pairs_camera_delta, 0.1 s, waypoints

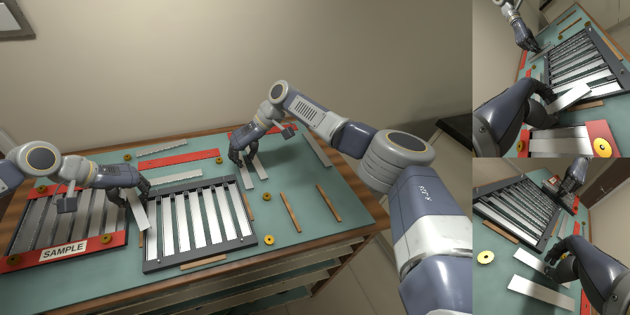R 24 13 725, 1 69 72, -97 18 -17, 6, tips 15 36 124, 24 58 126, 7 57 125, -10 40 66, -21 39 59. L -267 114 604, 0 69 73, -85 38 -36, 22, tips 15 -28 124, 24 -65 125, 7 -64 126, -10 -42 56, -22 -41 51. Base. Camera 1455, 0 -69 -72

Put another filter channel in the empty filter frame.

R: position x=+1 y=-1 z=+0 rotation rx=+0.1 ry=+0.1 rz=-0.1 grip=+1 thumb thumb_x=+0 thumb_y=+0 thumb_z=+0 index index_x=+0 index_y=+0 index_z=+0 middle middle_x=+0 middle_y=+0 middle_z=+0 ring ring_x=+0 ring_y=+0 ring_z=+0 little little_x=+0 little_y=+0 little_z=-1 | L: position x=+55 y=+29 z=-28 rotation rx=-0.4 ry=+10.0 rz=+10.2 grip=-15 thumb thumb_x=+1 thumb_y=-11 thumb_z=-3 index index_x=-1 index_y=+4 index_z=-1 middle middle_x=+0 middle_y=+6 middle_z=-2 ring ring_x=+0 ring_y=+0 ring_z=+0 little little_x=+0 little_y=+0 little_z=+0 | base forward=+1 left=-1 turn_left=+0.0
